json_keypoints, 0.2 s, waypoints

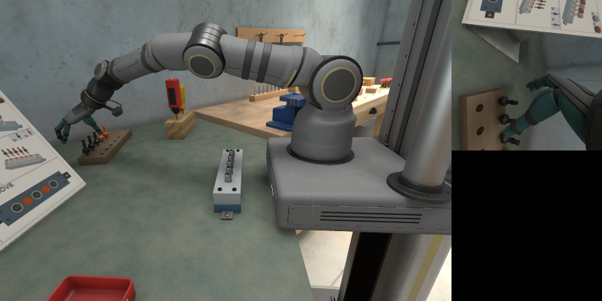R 738 -96 953, 32 -38 -87, 75 66 -1, 81, tips 13 -10 103, 20 89 104, 6 90 105. Base. Camera 225 517 1167, 10 -91 -39, -99 -10 -4
{"arm": {"points": [699.5, -51.1, 1057.3, 700.2, -129.5, 953.4, 775.9, -63.2, 952.7], "thumb": [13.3, -10.4, 103.3], "index": [19.6, 88.6, 104.5], "middle": [5.7, 89.5, 105.1]}, "base": [0.0, 0.0, 0.000]}

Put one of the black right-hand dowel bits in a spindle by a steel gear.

{"arm": {"points": [700.0, -51.7, 1055.0, 701.5, -129.9, 951.0, 777.1, -63.6, 950.9], "thumb": [13.3, -10.5, 103.4], "index": [20.4, 87.8, 105.3], "middle": [5.6, 89.8, 105.4]}, "base": [0.0, 0.1, 0.000]}
